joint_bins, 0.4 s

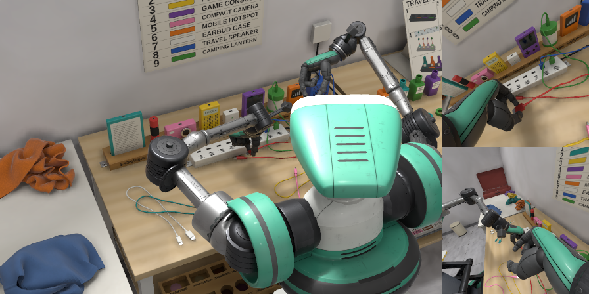R joints 75 41 -31 70 115 -105 -3, 508 -201 267, -61 42 -67, 57 82 0, 11, tips 15 28 124, 15 65 125, 6 43 75, -10 40 66, -21 39 60. L joints 105 20 -101 96 62 -73 92, 546 -34 78, -9 -12 -99, -99 -12 10, 4, tips 15 -34 123, 16 -60 124, 7 -45 62, -10 -42 56, -22 -41 51. Torso joints 201. Base. Camera -653 608 1324, 67 -31 -67, -41 -91 1

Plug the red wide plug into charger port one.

118 124 121 167 128 156 154 31 128 128 128 128 128 128 128 128 128 128 128 128 128 128 128 110 165 160 133 190 153 101 0 128 128 128 128 128 128 128 128 128 128 128 128 128 128 128 127 128 128 128
